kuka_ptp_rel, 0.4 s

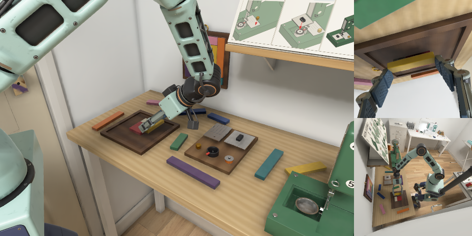R joints 2 51 15 102 42 54 39, 424 267 813, -34 65 -68, -88 -47 -1, 83. Torso joints 311. Base. Camera 202 -432 1248, 35 79 -51, 91 -42 -3

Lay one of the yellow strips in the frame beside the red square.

PTP_REL {A1 -0.21, A2 1.32, A3 -0.03, A4 -0.55, A5 0.07, A6 -0.29, A7 -0.16}
GRIP(76.9)
